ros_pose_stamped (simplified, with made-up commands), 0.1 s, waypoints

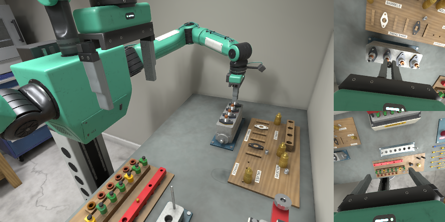R 464 -186 475, 0 0 -100, 0 -100 0, 110. L 532 413 182, 0 -1 -100, 0 -100 1, 12. Base. Camera 674 -411 592, -47 73 -50, 87 49 -9
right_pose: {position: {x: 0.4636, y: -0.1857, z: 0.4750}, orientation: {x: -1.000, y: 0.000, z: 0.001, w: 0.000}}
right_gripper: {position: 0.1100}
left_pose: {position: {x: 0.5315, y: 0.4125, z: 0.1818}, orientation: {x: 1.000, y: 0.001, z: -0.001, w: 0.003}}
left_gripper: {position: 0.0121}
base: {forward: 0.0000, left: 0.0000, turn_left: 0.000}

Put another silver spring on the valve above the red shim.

right_pose: {position: {x: 0.4640, y: -0.1861, z: 0.4747}, orientation: {x: -1.000, y: 0.000, z: 0.001, w: 0.000}}
left_pose: {position: {x: 0.5217, y: 0.4195, z: 0.1771}, orientation: {x: 1.000, y: -0.004, z: -0.005, w: 0.002}}
left_gripper: {position: 0.0070}
base: {forward: 0.0006, left: -0.0004, turn_left: 0.000}
